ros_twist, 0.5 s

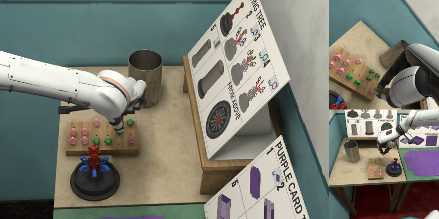R 653 -43 132, 18 -2 -98, 54 84 8, 0, tips 21 56 176, 23 74 178, 9 61 93, -14 58 82, -31 59 75. Base. Camera 134 -906 1157, 44 57 -69, 83 -56 6

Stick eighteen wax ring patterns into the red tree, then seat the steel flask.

twist: {linear: {x: -0.050, y: -0.101, z: 0.036}, angular: {x: 0.34, y: 0.64, z: -0.02}}
gripper: {position: 0.000}
thumb: {thumb_x: 0.000, thumb_y: 0.000, thumb_z: 0.000}
index: {index_x: 0.000, index_y: 0.000, index_z: 0.000}
middle: {middle_x: 0.000, middle_y: 0.005, middle_z: -0.004}
ring: {ring_x: -0.002, ring_y: 0.004, ring_z: -0.004}
little: {little_x: 0.000, little_y: 0.000, little_z: 0.000}
cmd_vel: {linear: {x: 0.000, y: 0.000}, angular: {z: 0.000}}
